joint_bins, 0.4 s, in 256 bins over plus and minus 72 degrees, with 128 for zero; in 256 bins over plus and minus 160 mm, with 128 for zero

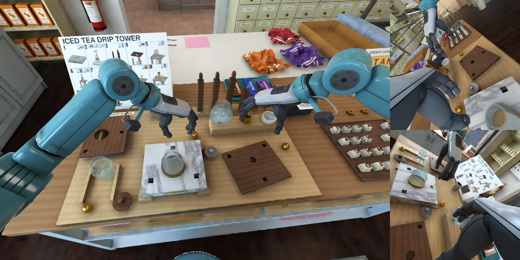R joints 62 63 -51 118 80 -65 -3, 471 -227 942, 0 0 -100, 64 77 -1, 88, tips 15 -4 124, 24 99 125, 6 99 125. L joints 61 20 -50 101 65 -81 -13, 479 8 921, -1 -1 -100, -27 96 0, 44, tips 15 -17 124, 24 -76 125, 6 -77 125. Torso joints 270. Base. Camera 158 -7 1319, 63 -6 -78, -10 -100 0

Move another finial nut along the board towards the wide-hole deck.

128 128 128 128 128 128 128 234 128 128 128 128 128 128 128 128 128 133 110 125 85 127 143 105 112 128 129 128 127 127 128 128 127 128 128 128 128 128
